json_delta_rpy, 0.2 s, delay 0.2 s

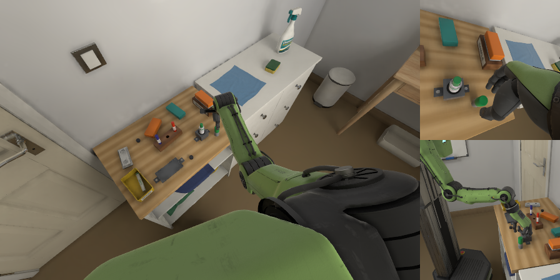R 577 -225 102, -20 6 -98, 94 -27 -21, 42, tips 15 19 124, 24 76 125, 6 75 125, -10 40 66. Camera 113 -23 814, 47 -17 -87, -34 -94 0

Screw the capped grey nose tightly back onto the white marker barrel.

{"arm": {"position": {"x": -1.0, "y": 0.1, "z": -12.2}, "rotation": {"roll": 0.0, "pitch": 0.0, "yaw": 0.5}}}
